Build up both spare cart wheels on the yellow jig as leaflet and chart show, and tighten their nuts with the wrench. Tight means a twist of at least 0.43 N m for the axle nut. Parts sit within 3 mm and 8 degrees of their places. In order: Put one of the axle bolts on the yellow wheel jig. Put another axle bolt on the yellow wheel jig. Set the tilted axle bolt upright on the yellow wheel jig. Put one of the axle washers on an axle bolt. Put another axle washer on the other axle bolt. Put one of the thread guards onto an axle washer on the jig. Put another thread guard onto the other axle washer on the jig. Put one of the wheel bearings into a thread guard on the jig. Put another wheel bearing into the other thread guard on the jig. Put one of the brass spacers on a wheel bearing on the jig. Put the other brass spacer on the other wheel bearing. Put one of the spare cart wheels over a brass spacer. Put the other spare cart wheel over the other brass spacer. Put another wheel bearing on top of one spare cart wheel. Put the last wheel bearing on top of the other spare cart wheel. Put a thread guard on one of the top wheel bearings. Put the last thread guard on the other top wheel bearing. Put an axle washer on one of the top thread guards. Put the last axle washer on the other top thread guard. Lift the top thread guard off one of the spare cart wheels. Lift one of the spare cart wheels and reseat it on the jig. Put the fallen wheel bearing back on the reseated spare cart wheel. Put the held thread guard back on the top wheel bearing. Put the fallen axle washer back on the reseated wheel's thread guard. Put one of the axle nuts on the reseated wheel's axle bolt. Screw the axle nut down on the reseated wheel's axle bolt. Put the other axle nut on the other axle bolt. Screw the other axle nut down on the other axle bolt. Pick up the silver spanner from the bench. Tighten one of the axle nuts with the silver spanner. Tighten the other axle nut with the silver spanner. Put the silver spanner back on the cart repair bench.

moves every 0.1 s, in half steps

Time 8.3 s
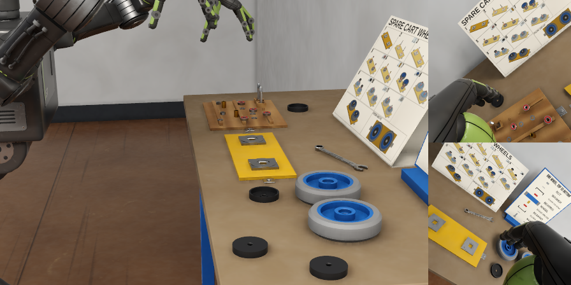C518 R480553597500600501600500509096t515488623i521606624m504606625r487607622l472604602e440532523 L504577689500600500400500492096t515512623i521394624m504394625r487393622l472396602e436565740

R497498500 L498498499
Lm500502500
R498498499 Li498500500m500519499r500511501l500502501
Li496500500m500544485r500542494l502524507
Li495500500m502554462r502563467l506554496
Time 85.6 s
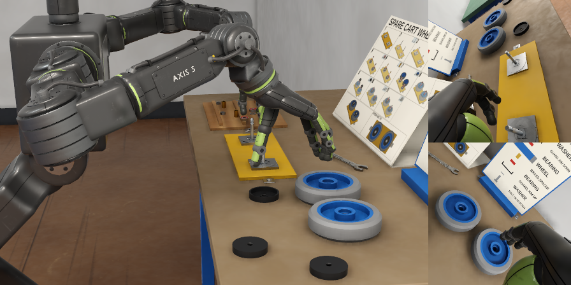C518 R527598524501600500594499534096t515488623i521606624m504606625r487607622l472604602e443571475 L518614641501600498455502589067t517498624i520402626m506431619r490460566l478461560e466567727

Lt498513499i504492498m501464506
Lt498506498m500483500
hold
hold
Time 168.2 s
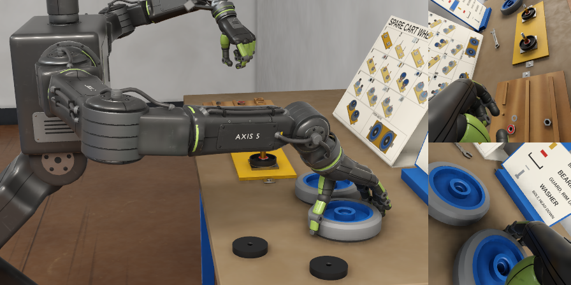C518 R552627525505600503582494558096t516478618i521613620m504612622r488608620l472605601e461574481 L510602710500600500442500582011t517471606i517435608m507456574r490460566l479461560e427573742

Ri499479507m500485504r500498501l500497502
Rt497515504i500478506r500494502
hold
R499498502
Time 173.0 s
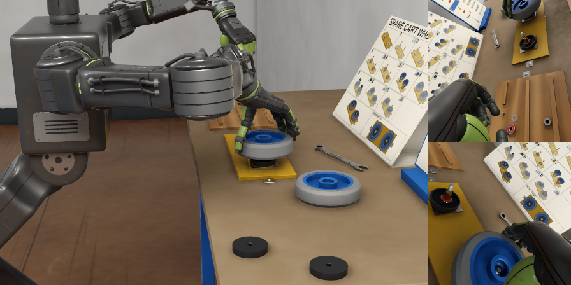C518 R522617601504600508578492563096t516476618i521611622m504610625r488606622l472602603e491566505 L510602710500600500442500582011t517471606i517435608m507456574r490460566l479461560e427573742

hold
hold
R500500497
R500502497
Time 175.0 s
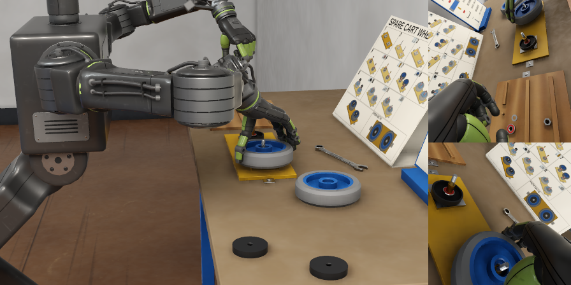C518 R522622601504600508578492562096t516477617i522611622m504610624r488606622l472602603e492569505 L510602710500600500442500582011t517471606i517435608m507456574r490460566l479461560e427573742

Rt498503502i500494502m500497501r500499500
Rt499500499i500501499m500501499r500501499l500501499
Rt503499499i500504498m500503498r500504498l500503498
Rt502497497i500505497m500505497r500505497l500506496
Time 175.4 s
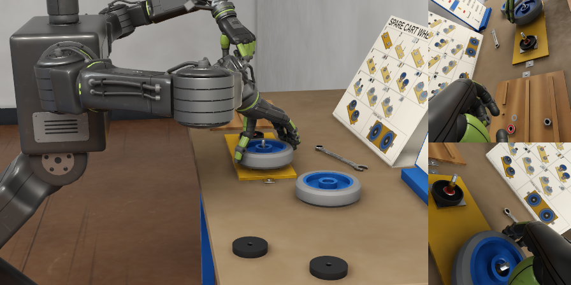C518 R522622601504600508578492563096t517474616i522614620m504613623r488608620l472604602e492569505 L510602710500600500442500582011t517471606i517435608m507456574r490460566l479461560e427573742

Rt499490491i500514489m500512490r500518488l500513490
Rt497491491i499510492r500515490
Rt497493492i499506495m500508493l499510492
Rt501496495m500503498r500503498l499506495
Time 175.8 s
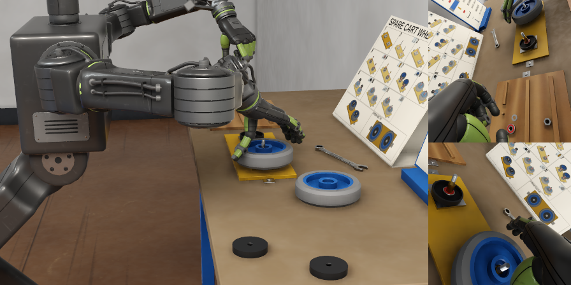C518 R522623601504600508578492563096t514465607i521625612m504625613r488624610l471618591e492569505 L510602710500600500442500582011t517471606i517435608m507456574r490460566l479461560e427573742

Rt501502502i500499501
Rt501503504
Ri500499500m500499500
R500492497t500503503
R500468497e497478498
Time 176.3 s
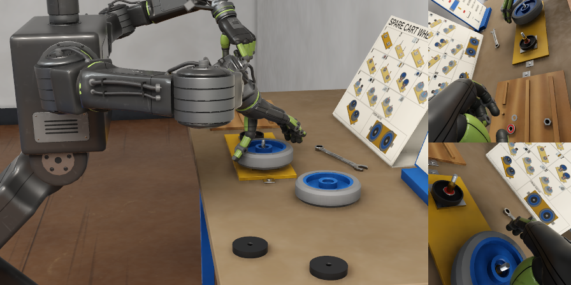C518 R522622601504600508578492563096t515468611i521623612m504624613r488625610l471620590e492569505 L510602710500600500442500582011t517471606i517435608m507456574r490460566l479461560e427573742

R501440496e494464498
R505420486e486458489
R514416471e476462479
R534444445500498500500e465480466
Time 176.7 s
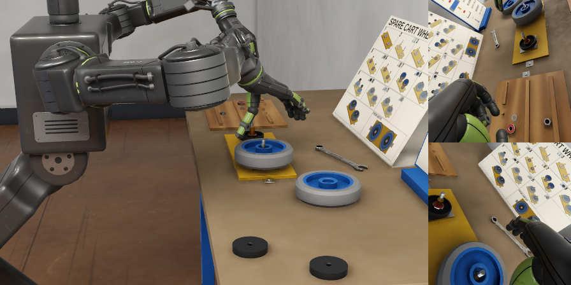C518 R524607598504600508578492563096t515469612i521624612m504624613r488625610l471620590e489560502 L510602710500600500442500582011t517471606i517435608m507456574r490460566l479461560e427573742

R551480423497496500500
R559496412497496500500
R557500411496496499500
R557500411496496499500
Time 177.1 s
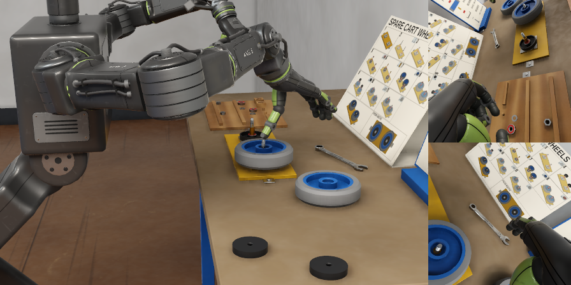C518 R536604580504600506576493565096t515469612i521624612m504624613r488625610l471620590e480563494 L510602710500600500442500582011t517471606i517435608m507456574r490460566l479461560e427573742

R555504414496496499500
R552520421497496498500
R545542431498496499500
R528554456498498499500
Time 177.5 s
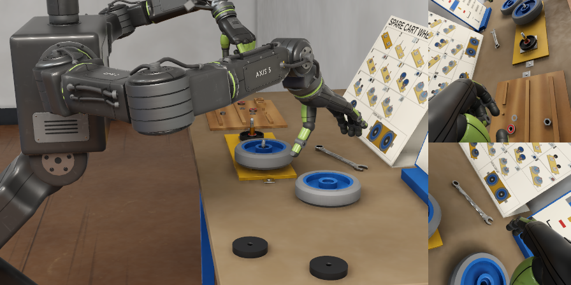C518 R548609563504600505574494567096t515469612i521624612m504624613r488625610l471620590e476567490 L510602710500600500442500582011t517471606i517435608m507456574r490460566l479461560e427573742

R510552480e498510499
R502530494e498502499 Le501496498
R498506499
Rl500501499
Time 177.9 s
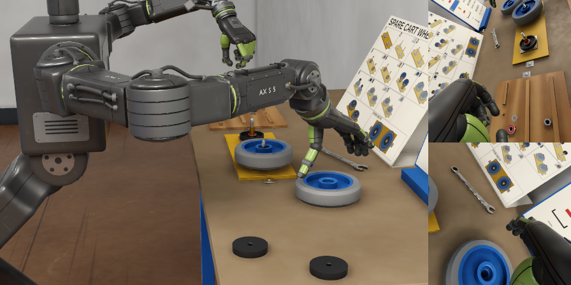C518 R550616561504600504574494567096t515469612i521624612m504624613r488625610l471620590e476569490 L510601710500600500442500582011t517471606i517435608m507456574r490460566l479461560e427572742

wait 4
R497498500
hold
hold
R497516500
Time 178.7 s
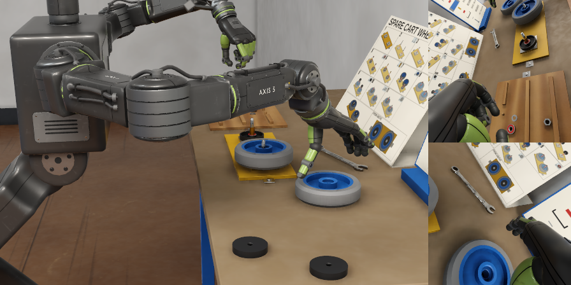C518 R550616561504600504574494567096t515470612i521624612m504624613r488625610l471621589e476569490 L510602710500600500442500582011t517471606i517435608m507456574r490460566l479461560e427573742

R497534500
R497538498
R500532497
R498528499
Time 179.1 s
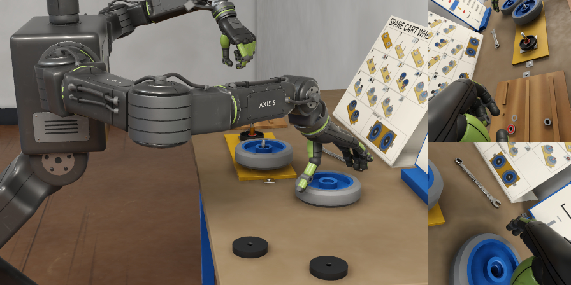C518 R550624561504600504574494567096t515470612i521624612m504624613r488625610l471621589e476571490 L510602710500600500442500582011t517471606i517435608m507456574r490460566l479461560e427573742

R497522500
R498512499
R498502499
hold
hold
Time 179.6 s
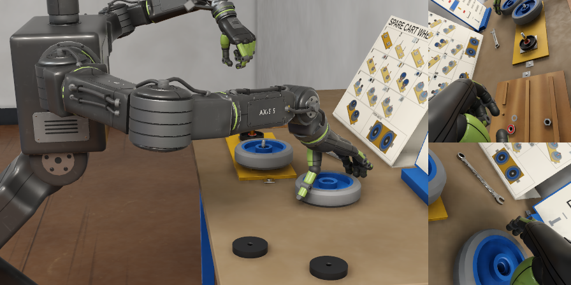C518 R550628561504600504574494567096t515469612i521624612m504624613r488625610l471621589e477573490 L510602710500600500442500582011t517471606i517435608m507456574r490460566l479461560e427573742

Rt500504503i500496503m500496504r500495504l501495505
Rt500505503
Rt500503502i500496503m500495504r500495504l501495505
Rt500498499i500497503m500494504r500494504l500495504
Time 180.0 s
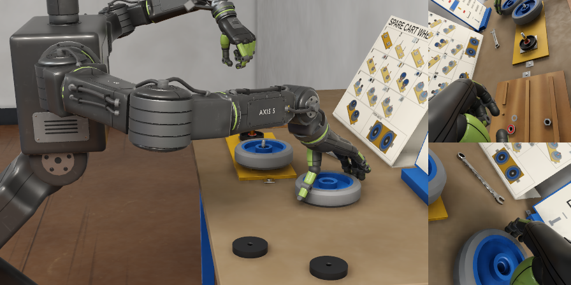C518 R550627561504600504574494567096t515472614i521619615m504619618r488619614l472615594e477573490 L510602710500600500442500582011t517471606i517435608m507456574r490460566l479461560e427573742

Rt500497498i500497503m500494504r500494504l500495504
Ri500496503m500494503r500494504l500495504
Ri500494504m500494503r500495503l500495504
Ri500494504m500495503r500494503l500495504
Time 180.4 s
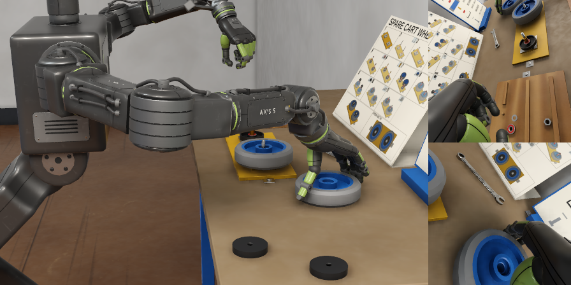C518 R550627561505600504574494567096t515469612i521615619m504613622r488612619l472608600e477573490 L510602710500600500442500582011t517471606i517435608m507456574r490460566l479461560e427573741

Rm500501500r500494503l500494504
Rt500507504i500495502m500498500r500497501l500498501
Rt500515508i500490503m500495500
Rt501521510i500486504m500493501r500496501
Rm500493501
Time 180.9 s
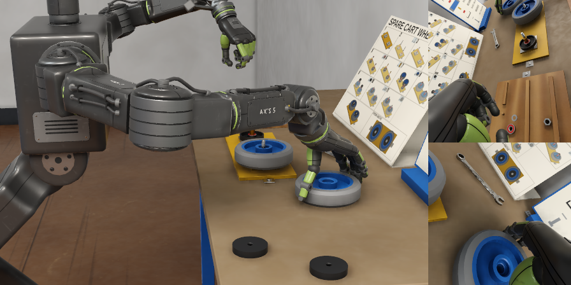C518 R550627561505600504574494567096t515475616i521613620m504612622r488608621l472605601e477573490 L510602710500600500442500582011t517471606i517435608m507456574r490460566l479461560e427573742

Rt501520506i500482505m500488503l500498502
Ri499482506r500495501
R498500499500500500500t500517505i499481506
Ri499480506m500487503
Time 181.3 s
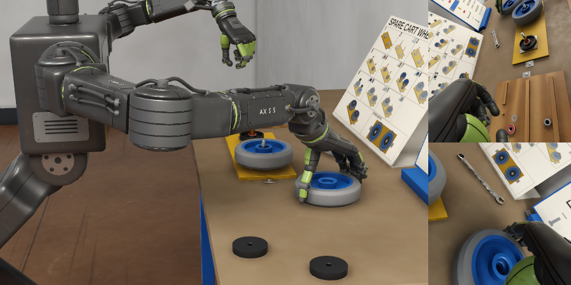C518 R550627561504600504574494568096t517479618i521614620m504612623r487608621l471603603e477573490 L510602710500600500442500582011t517471606i517435608m507456574r490460566l479461560e427573742

Rt496515504i500479506m501487503
R498494499
R498486499t495514503i500479506r501495501
R498480499
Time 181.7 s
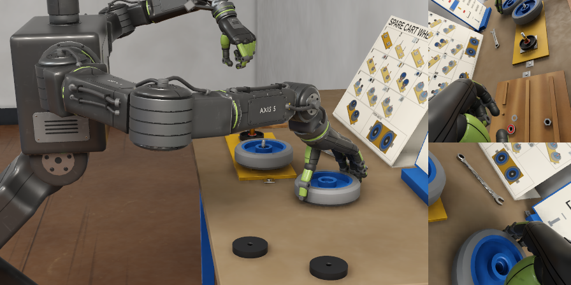C518 R550626561504600504574495567096t517479619i521614620m504612623r487608621l472603603e477572490 L510602710500600500442500582011t517471606i517435608m507456574r490460566l479461560e427573741

R500478500t494513503
R498484499
R497490500
Rt495512503i498479506m501487502r501490503
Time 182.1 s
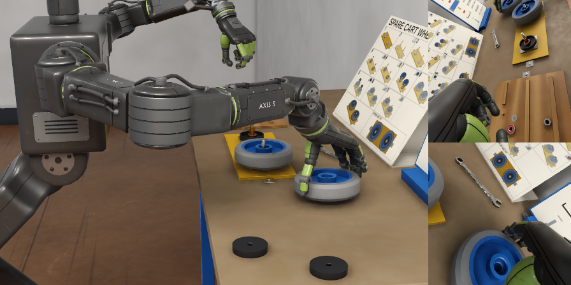C518 R550624561504600504574494567096t515479618i522613621m504612624r487607621l472603603e476572490 L510602710500600500442500582011t517471606i517435608m507456574r490460566l479461560e427573742

hold
R498492499t496511503m501487502
R499466502
R496436505
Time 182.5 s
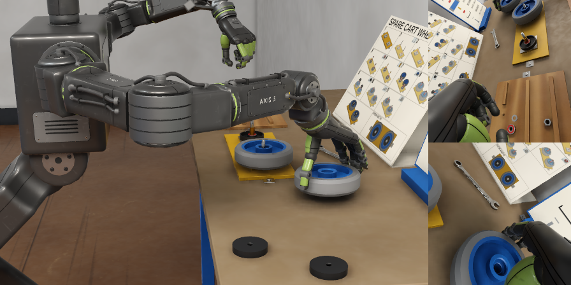C518 R550619561504600504574494567096t515478618i522612621m504611624r487606622l472603603e476571490 L510602710500600500442500582011t517471606i517435608m507456574r490460566l479461560e427573742

R489416522e505468506
R483412540e514460515
R475428564502500501500
R467450580
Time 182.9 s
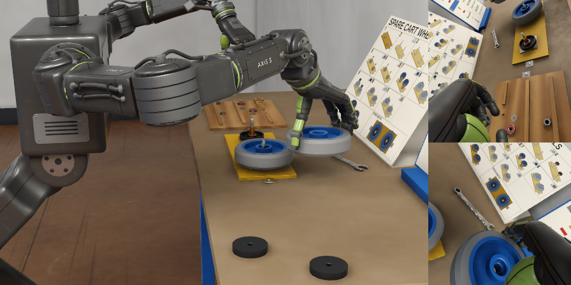C518 R545603572504600505574494568096t515478618i522612621m504611624r487606622l471603603e479564492 L510602710500600500442500582011t517471606i517435608m507456574r490460566l479461560e427573742

R464470591502500501500
R462488594
R461494595504498501500e539480545
R459496597t497512503i498479505r502492502e541480551
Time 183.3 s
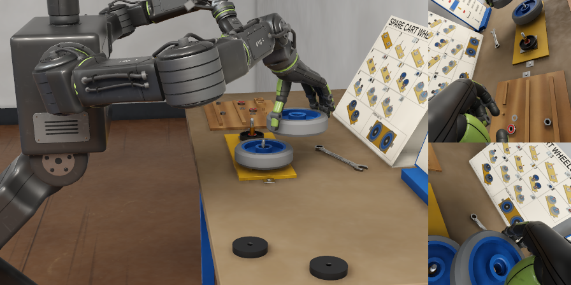C518 R537601593503600506573494568096t515478618i522611621m504611624r487606622l471603603e487559501 L510602710500600500442500582011t517471606i517435608m507456574r490460566l479461560e427573742

R459496594503500500500e543480560
R459498594e542482564
R461496595502500501500e541484571
R461496595503500502500e538484579
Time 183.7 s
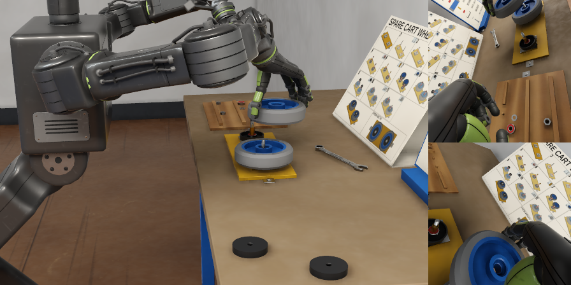C518 R529601615502600507573494568096t515477618i522611621m504610624r487605622l471603603e497555516 L510602710500600500442500582011t517471606i517435608m507456574r490460566l479461560e427572742

R462496594504500501500e533484583
R460496593e529486584
R460498593503500500500e525490589
R463502589e521494588
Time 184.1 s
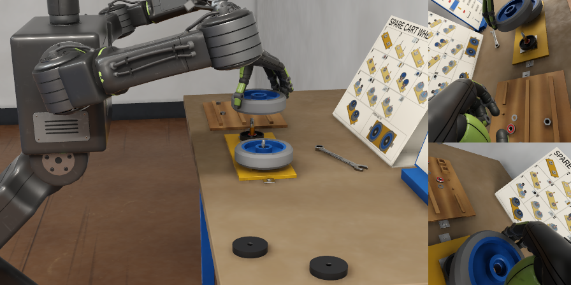C518 R520602636501600508573493568096t515477618i522611621m504610624r488605622l472603603e503552535 L510602710500600500442500582011t517471606i517435608m507456574r490460566l479461560e427573742

R472518564502500501500e515506566
R483532532t498513503i497479505e509514537
R493524510
hold
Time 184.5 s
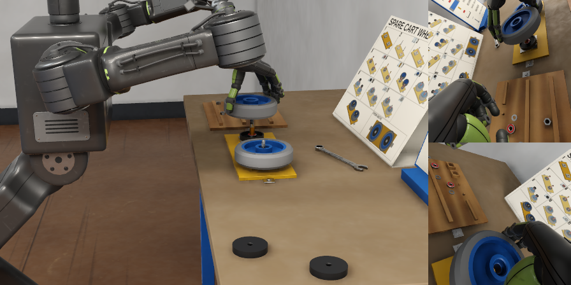C518 R517607643501600509573494568096t516477617i521611621m504610624r487605622l471603603e505554545 L510602710500600500442500582011t517471606i517435608m507456574r490460566l479461560e427573742

hold
hold
R500510497500500497500
R501524498
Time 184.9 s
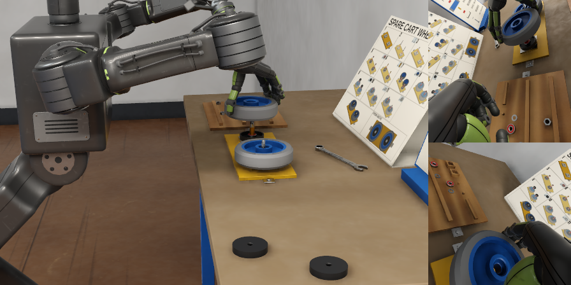C518 R518609643502600508573493567096t516477617i521611621m504610624r487605622l471603603e506555545 L510602710500600500442500582011t517471606i517435608m507456574r490460566l479461560e427572742

R500530497500500497500
R500526497t496513504m502489501r502493502
R497524498
R497520498
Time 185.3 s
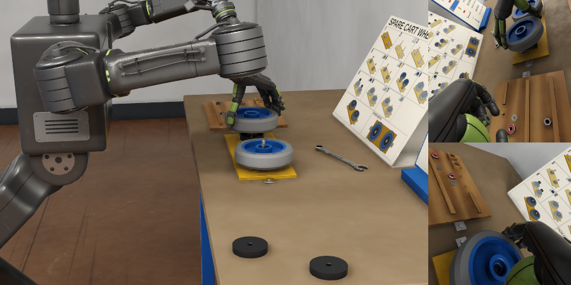C518 R518616643503600508573492567096t516477618i521611621m504610624r488605622l471603603e507559545 L510602710500600500442500582011t517471606i517435608m507456574r490460566l479461560e427573742

R498510499
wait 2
R497496498
hold
R500498497
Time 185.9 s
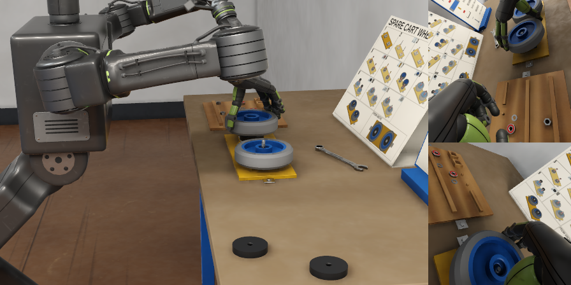C518 R518617643503600508573492567096t516477618i521611621m504610624r488605622l471603603e507560546 L510602710500600500442500582011t517471606i517435608m507456574r490460566l479461560e427573742

R502500497
R501504496
R500506497
Rt495513503i498478505m501490501r503494501
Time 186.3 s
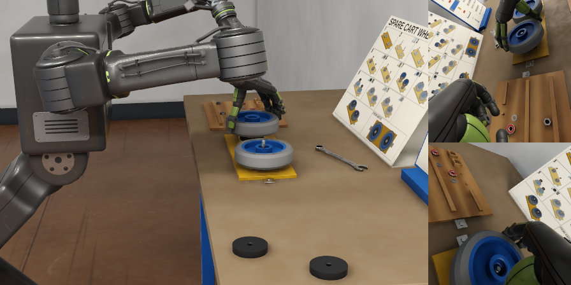C518 R518618643503600509573492567096t516477618i521611621m504610624r488605622l471603603e507561545 L510602710500600500442500582011t517471606i517435608m507456574r490460566l479461560e427572742

hold
hold
R498498496
R498490496
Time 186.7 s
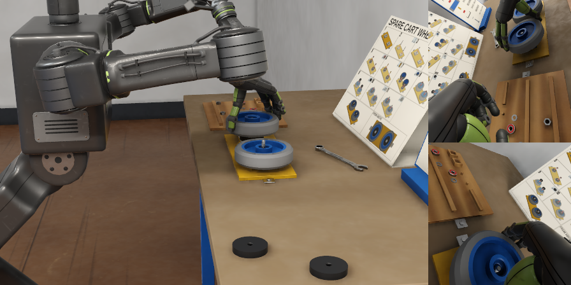C518 R518618642503600508573493567096t515477617i522611622m504610624r488605622l471603603e507561545 L510602710500600500442500582011t517471606i517435608m507456574r490460566l479461560e427573742

hold
hold
R497494498
hold
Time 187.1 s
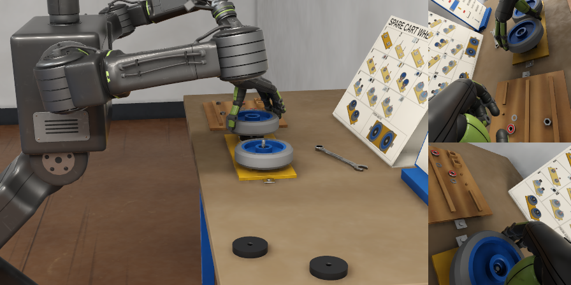C518 R518617642503600508573492567096t515477617i522611622m504610624r488605622l471603603e507560545 L510602710500600500442500582011t517471606i517435608m507456574r490460566l479461560e427573742

hold
hold
R498500499
R498502499
R497504500
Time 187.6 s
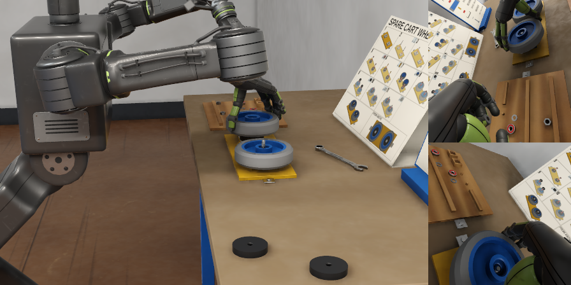C518 R518618643503600508573492567096t515477617i522611622m504610624r488605622l471603603e507561545 L510602710500600500442500582011t517471606i517435608m507456574r490460566l479461560e427573742

R498506499
Rt497513504i497479505m502490501r501493502
hold
hold
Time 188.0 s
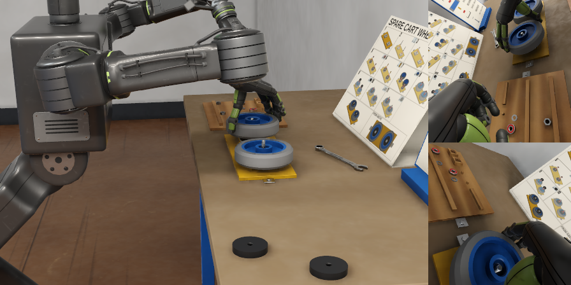C518 R518619643503600508573492567096t515477617i521611622m505610624r488605622l471603603e507561545 L510602710500600500442500582011t517471606i517435608m507456574r490460566l479461560e427573742

hold
hold
R498504499e500496507
R498510499
R497512498
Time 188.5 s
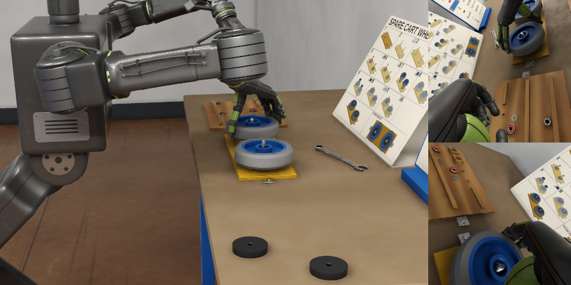C518 R518621643503600508573492567096t515477617i521611622m505610624r488605622l471603603e507561546 L510602710500600500442500582011t517471606i517435608m507456574r490460566l479461560e427573742

R497512498
hold
hold
R500498497
hold
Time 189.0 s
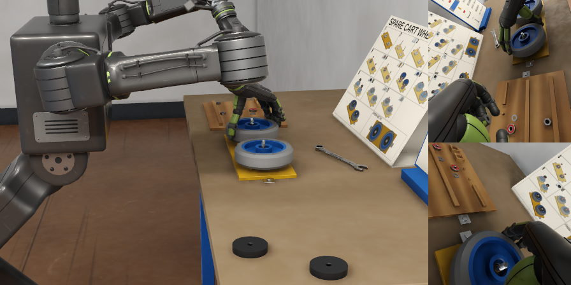C518 R518622643503600508573492567096t515477617i521611622m505610624r488605622l471603603e507563546 L510602710500600500442500582011t517471606i517435608m507456574r490460566l479461560e427573741

R500500497t497512504i498484504m501492501r501495501 Lt500505500i500496500
Rt498503502i499495502m500497501r501498500
Rt500499499i500501499m500501499r500501499l500501499
Rt500498498i500503498m500503498r500503499l500503498
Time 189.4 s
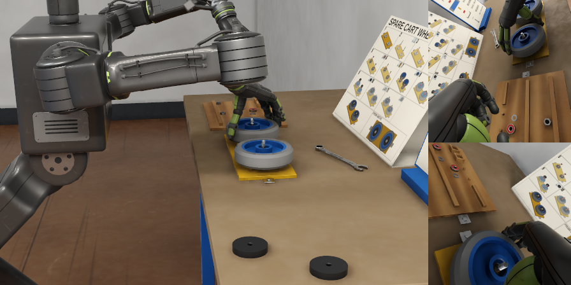C518 R518622643503600508573492567096t516475617i522612621m504611624r488606622l472603603e507563546 L510602710500600500442500582017t517476606i517431608m507456574r490460566l479461560e427573742

R498500499t501496497i500505497m500505497r500505498l500506496
Rt500491492i499513491m500513490r500518488l500513490
Rt497492491i499510492r500516489
Rt498495494i500506495r500510493l500509492
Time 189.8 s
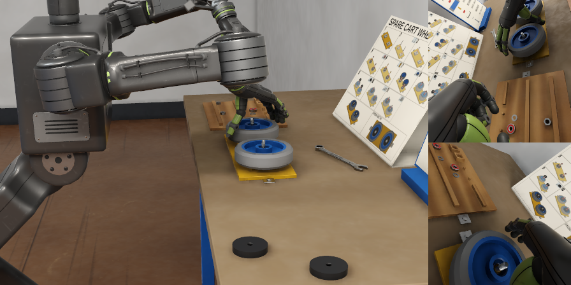C518 R518622643503600508573492567096t515469612i521623613m504622615r488621612l471615594e507563546 L510602710500600500442500582017t517476606i517431608m507456574r490460566l479461560e427573742

Rt500499500i500501499r500503497l499505495
Rt501503503r500501499
Rr500501499
Rt500501501
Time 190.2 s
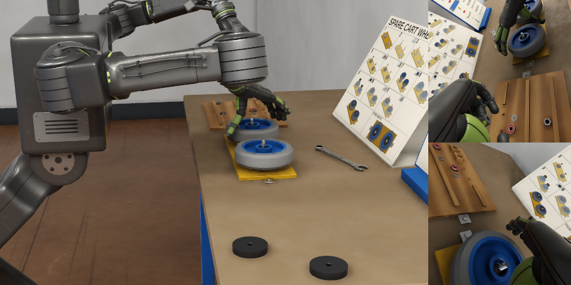C518 R518622643503600508573492567096t515468611i521624612m504625613r488624610l471620589e507563546 L510602710500600500442500582017t517476606i517431608m507456574r490460566l479461560e427573742

R500492497t500501501 L498498499500502500500
R500468497 L501502508500508500500
R498440496 L504508518500516500500
R498416493 L508514526498524499500
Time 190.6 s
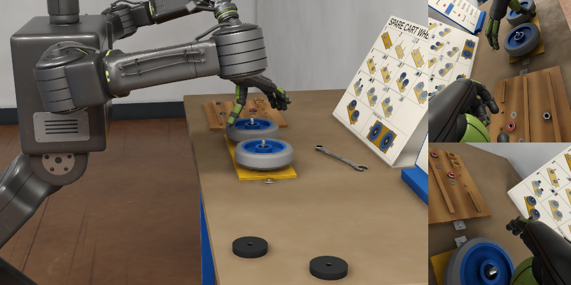C518 R518614642503600508573492567096t515469612i521624612m504625613r488625610l471620589e507559545 L511603713500600500450500586018t517476606i517431608m507456574r490460566l479461560e429573741

R498406486e485444486 L509518532498530499500
R502412461500504500500e481446466 L509518534498532499500
R504430435500506500500 L509518532500532500500
R505458414499508502500 L510520530500532500500
